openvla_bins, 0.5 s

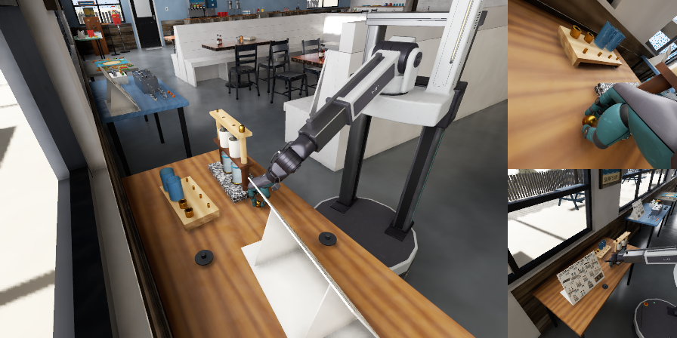R 18 131 1043, 5 85 53, -92 -17 36, 15, tips 15 32 122, 24 62 123, 6 63 122, -8 30 75, -17 31 66. Base. Camera 683, -4 -85 -53

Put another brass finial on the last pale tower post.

127 119 122 128 128 128 0 128 130 127 128 127 128 128 126 128 128 127 124 128 127 124 128 128 128
